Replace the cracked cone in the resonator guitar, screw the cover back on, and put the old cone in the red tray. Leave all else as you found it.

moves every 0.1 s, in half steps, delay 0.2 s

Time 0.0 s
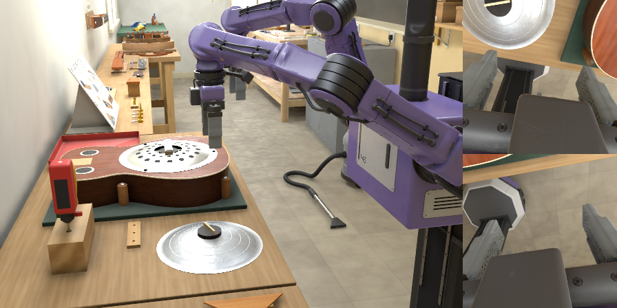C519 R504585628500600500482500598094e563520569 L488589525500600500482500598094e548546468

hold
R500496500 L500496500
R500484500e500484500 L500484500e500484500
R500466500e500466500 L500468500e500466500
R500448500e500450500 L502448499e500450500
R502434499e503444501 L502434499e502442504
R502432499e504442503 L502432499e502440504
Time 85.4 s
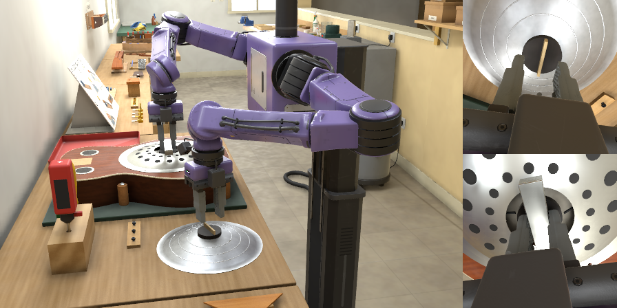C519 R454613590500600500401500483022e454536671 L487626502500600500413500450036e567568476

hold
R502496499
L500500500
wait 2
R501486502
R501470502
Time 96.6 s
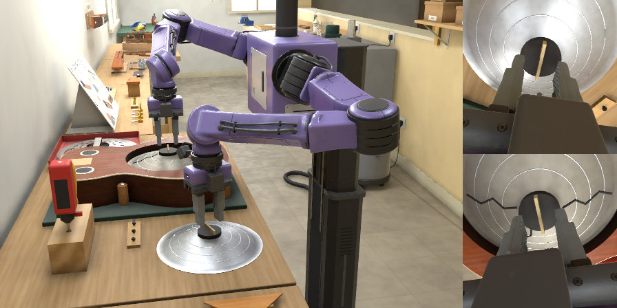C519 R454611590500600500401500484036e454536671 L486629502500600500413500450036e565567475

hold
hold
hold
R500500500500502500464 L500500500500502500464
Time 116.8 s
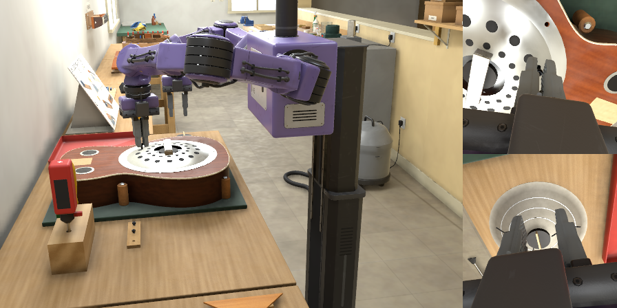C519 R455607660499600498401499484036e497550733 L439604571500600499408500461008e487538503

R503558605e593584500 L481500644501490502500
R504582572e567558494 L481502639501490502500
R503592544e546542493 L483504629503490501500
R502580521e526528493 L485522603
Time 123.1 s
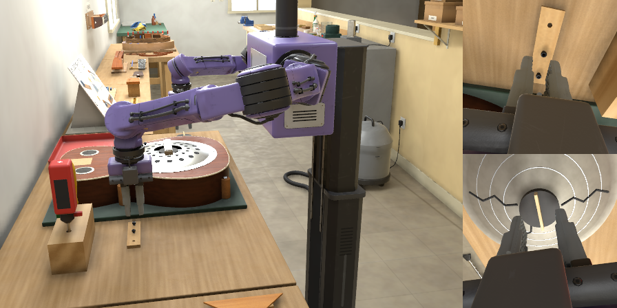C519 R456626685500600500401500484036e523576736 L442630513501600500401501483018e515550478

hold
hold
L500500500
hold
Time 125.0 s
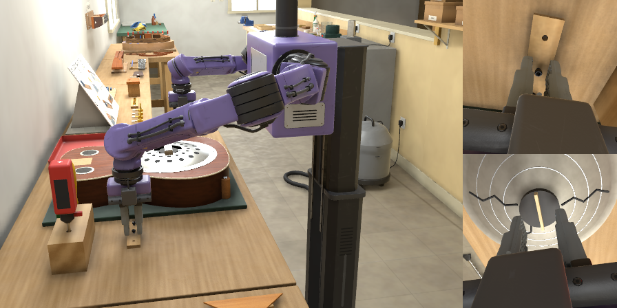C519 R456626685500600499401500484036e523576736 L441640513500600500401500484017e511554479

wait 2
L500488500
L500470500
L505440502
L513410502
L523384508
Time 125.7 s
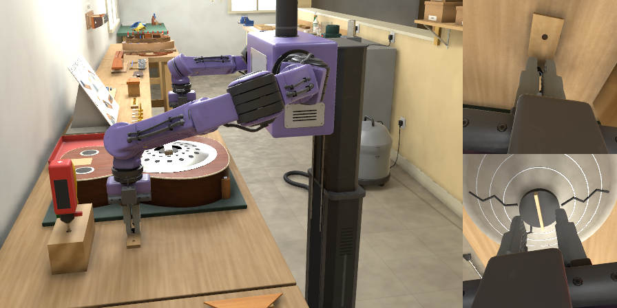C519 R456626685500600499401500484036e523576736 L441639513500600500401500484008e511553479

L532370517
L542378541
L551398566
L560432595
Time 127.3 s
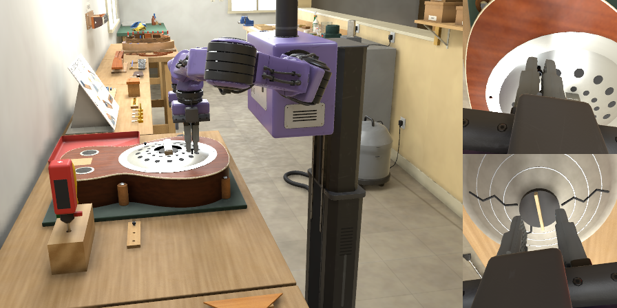C519 R456626685500600500401500484036e523576736 L475608573500600499401500484008e494538495

L550512598
L533520566
L520528537
hold
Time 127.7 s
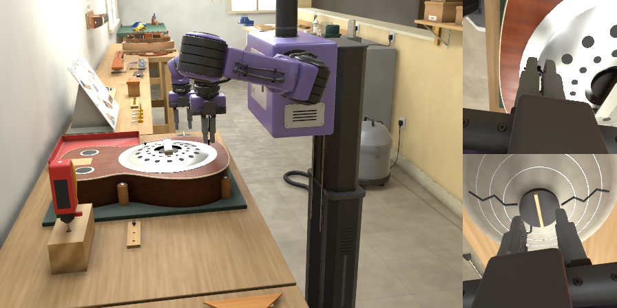C519 R456626686500600500401500484036e523576736 L484609589500600499401500484008e484538507

L503514505
hold
hold
L500500500
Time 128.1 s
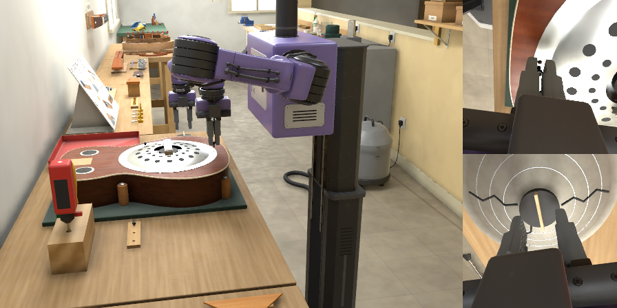C519 R456626685500600500401500484036e523576736 L486612594500600500401500484008e481540512

hold
L499502498
L497508499
L498512501
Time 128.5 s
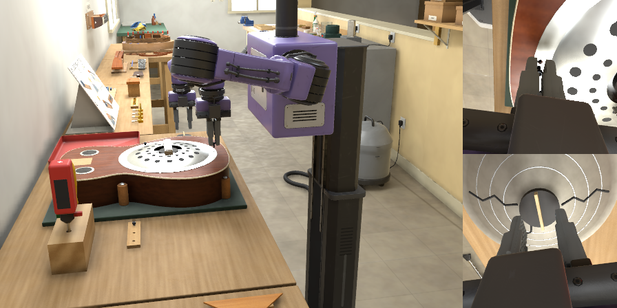C519 R456626685500600499401500484036e523576736 L486613594500600500401500484008e481540512

L498514501
L500514500
L500512500
L500512500
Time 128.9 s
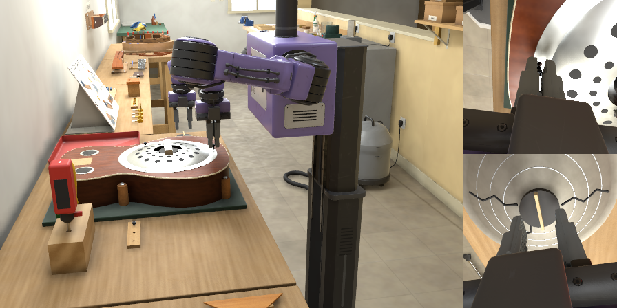C519 R456626685500600499401500484036e523576736 L486614594500600500401500484008e481541513

L500510500
L500510500
L500508500e497512499
L500508500
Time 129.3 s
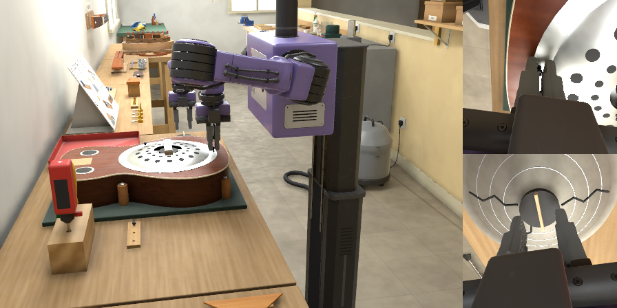C519 R456626685500600499401500484036e523576736 L486616594500600500401500484008e480541513

L500508500
L500506500
hold
hold
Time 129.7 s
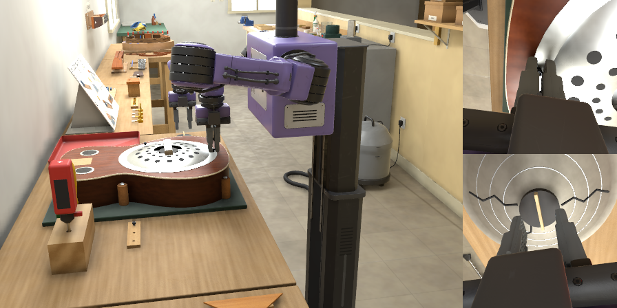C519 R456626685500600499401500484036e523576736 L486618594500600500401500484008e480543513

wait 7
L499500498500498500510
hold
hold
hold
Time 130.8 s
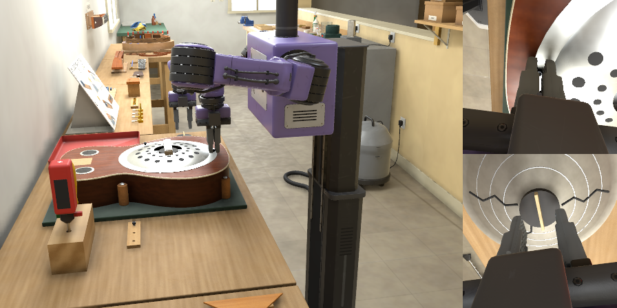C519 R456626685500600499401500484036e523576736 L486618594500600500401500484008e480543513

hold
hold
hold
L500500500
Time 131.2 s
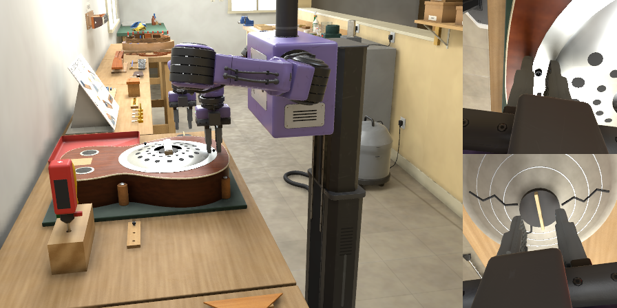C519 R456626685500600499401500484036e523576736 L486618594500600500401500483018e480543513

L500494500
L500484500
L499472498
L496460493
L488460477
L473472453
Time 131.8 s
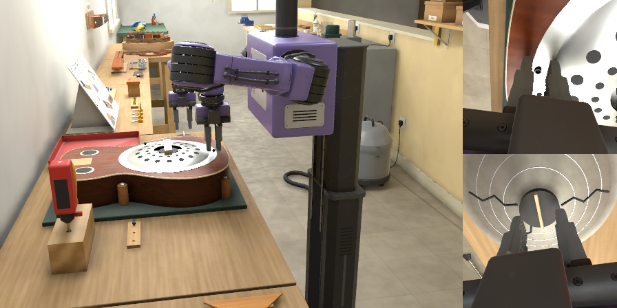C519 R456626685500600499401500484036e523576736 L486616594500600500401500483018e480543513

L456486426
L441496402
L433500386
L428500377
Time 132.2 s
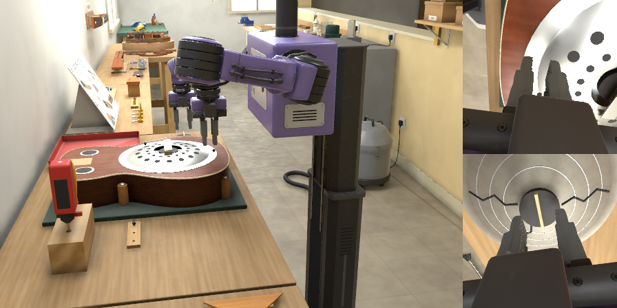C519 R456626686500600499401500484036e523576736 L481611587500600500401500483018e487540502

L427500376
L426500374
L426500374498500501500
L426500374
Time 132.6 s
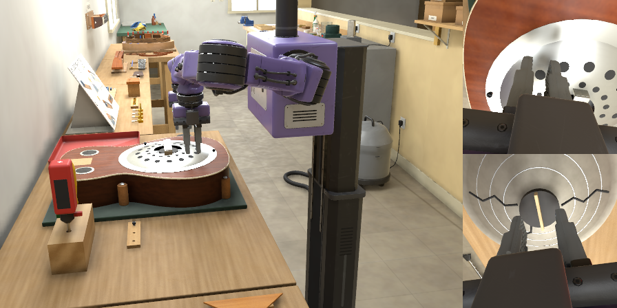C519 R456626685500600499401500484036e523576736 L471611570500600501401500483018e497540491

L426500374
L424498375
L425504377
L425516381
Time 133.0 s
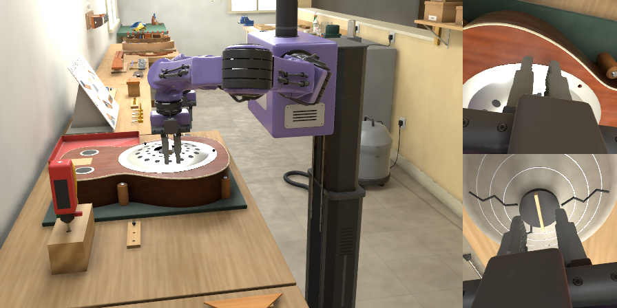C519 R456626685500600499401500484036e523576736 L460611550500600501401500484018e508541483

L432538393
L441570418
L450594445e480542501
L461608469e470546507
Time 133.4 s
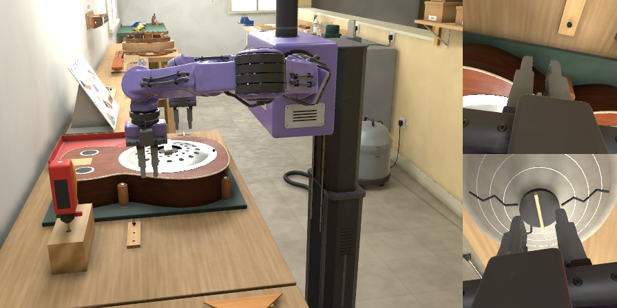C519 R456626685500600499401500484036e523576736 L447614529500600501401500484018e513544480

L472600485e469542510
L479578495e473526512
L488552499
L494526501
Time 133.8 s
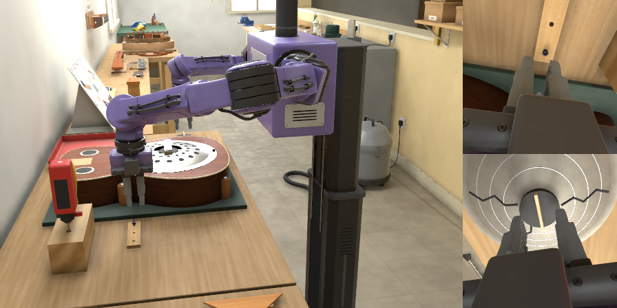C519 R456626685500600500401500484036e523576736 L441628523501600500401501484018e509549481

hold
hold
hold
L498506501
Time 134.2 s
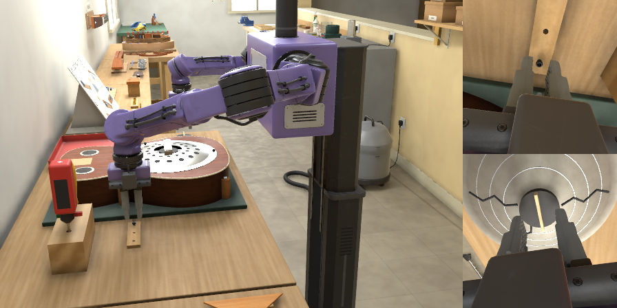C519 R456626685500600499401500484036e523576736 L439635523500600500401500483018e507551482

L499512503
L499520503
L499524503
L500524500
L500520500
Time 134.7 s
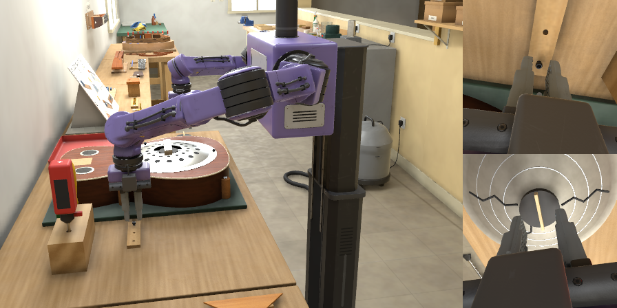C519 R456626685500600499401500484036e523576736 L439636523500600500401500484018e506552482

hold
L500506500
hold
L500500500501500502482
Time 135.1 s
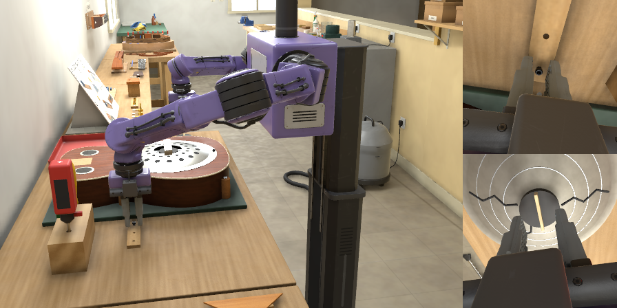C519 R456626685500600499401500484036e523576736 L439640524500600500401500484018e505553483

hold
hold
hold
L500500500
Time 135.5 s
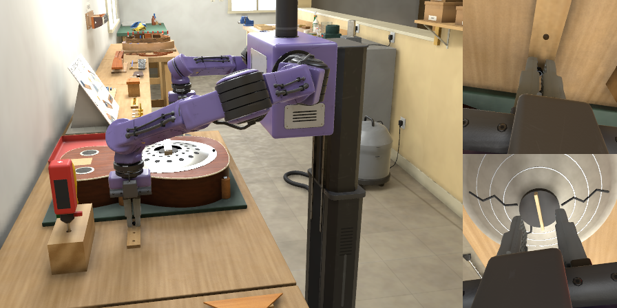C519 R456626685500600499401500484036e523576736 L439640524500600500401500484008e506553482

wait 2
L500490500
L500474500
L504448500
L510422502
L516396505
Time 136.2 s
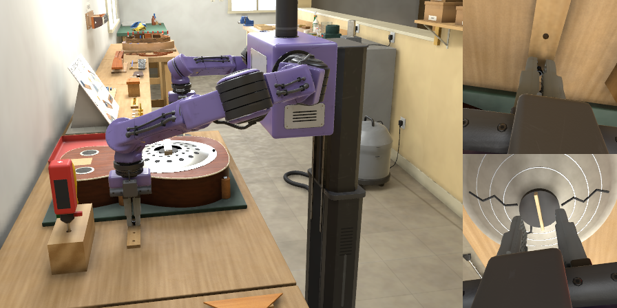C519 R456626685500600499401500484036e523576736 L439639523499600500401499483008e506553482

L522380511
L520380530
L519392553
L511422585
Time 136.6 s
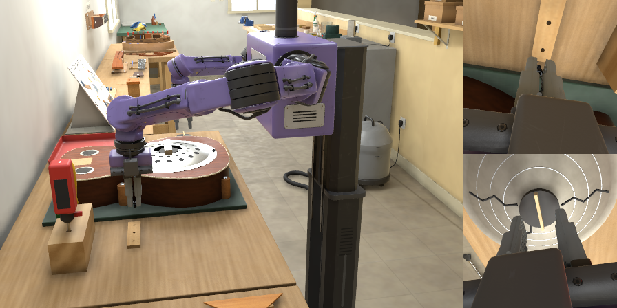C519 R456626685500600499401500484036e523576736 L441624524499600500401499483008e510547481

L505450611e447476537
L498476628e429484549
L494490630e424492556
L495502614
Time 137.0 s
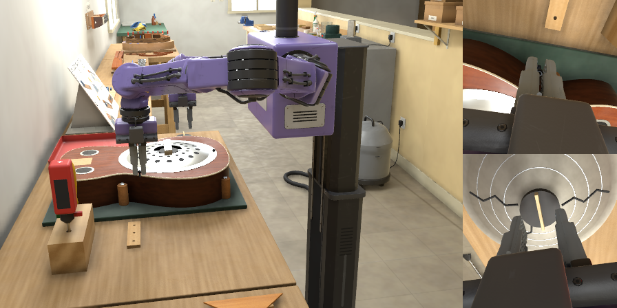C519 R456626685500600500401500484036e523576736 L443609538499600500401499483008e505540485

L496512590502500499500
L500522559
L499526532
L500522513
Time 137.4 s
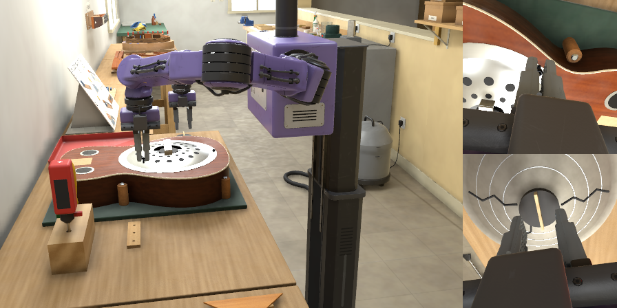C519 R456626686500600500401500484036e523576736 L442609554500600500401500483008e497540492

L499512503
hold
hold
hold
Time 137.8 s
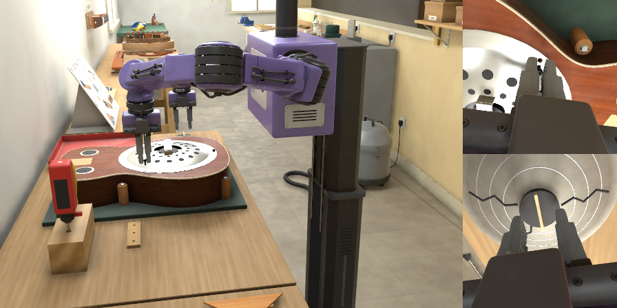C519 R456626685500600500401500484036e523576736 L442612558500600500401500483008e494541494

L500502500
L497506499
L497512499
L497514499
L500514500
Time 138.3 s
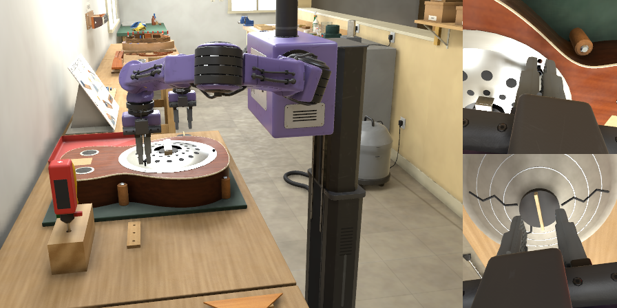C519 R456626685500600499401500484036e523576736 L442613558500600500401500483008e494541494

L500512500
L500510500
L500510500
L500510500
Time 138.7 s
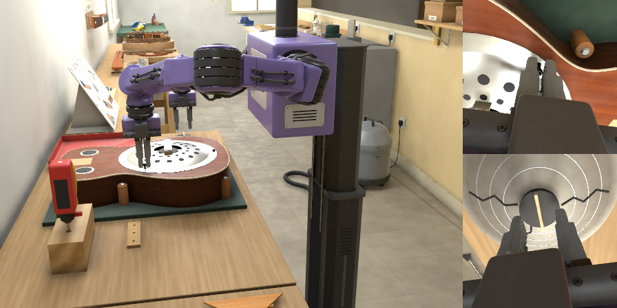C519 R456626685500600499401500484036e523576736 L442616558500600500401500484008e493542494

L500510500
L500508500
L500500500
hold
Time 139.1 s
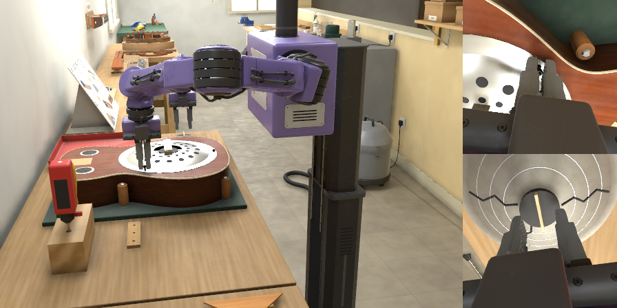C519 R456626685500600499401500484036e523576736 L442616558500600500401500484008e493543494

hold
hold
hold
hold
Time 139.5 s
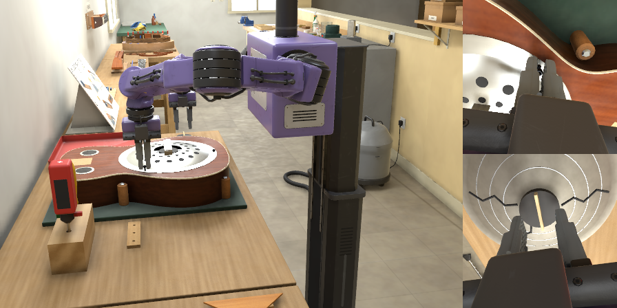C519 R456626685500600499401500484036e523576736 L442616558500600500401500484008e493543494

hold
hold
L502502499
hold
L502504499
L500504500
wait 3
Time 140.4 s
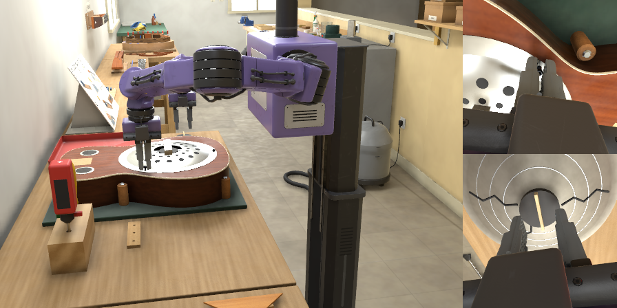C519 R456626685500600499401500484036e523576736 L442617558500600500401500484008e493543494

hold
L500502500
hold
L500504500
L500506500
hold
L500504500
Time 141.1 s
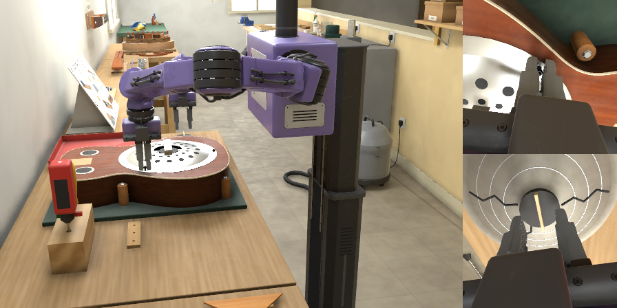C519 R456626685500600499401500484036e523576736 L442617558500600500401500484008e493543494

hold
hold
L499500498500500500510
hold
